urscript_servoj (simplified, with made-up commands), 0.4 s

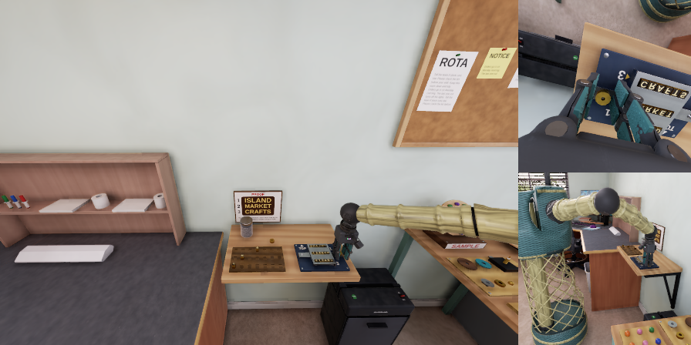R joints 136 74 22 109 -86 -65 43, 604 -553 44, -1 0 -100, 27 96 0, 31. Torso joints 715. Base. Camera 140 -25 728, 88 -24 -41, -26 -96 0
servoj([2.3711, 1.2968, 0.3846, 1.9050, -1.5034, -1.1310, 0.7456])
rq_move(185)
set_torso([0.715])
set_base([0.000, 0.000, 0.0000])

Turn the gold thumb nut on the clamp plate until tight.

servoj([2.3595, 1.3131, 0.4063, 1.8920, -1.5103, -1.1495, -0.0683])
set_base([0.000, 0.000, -0.0001])
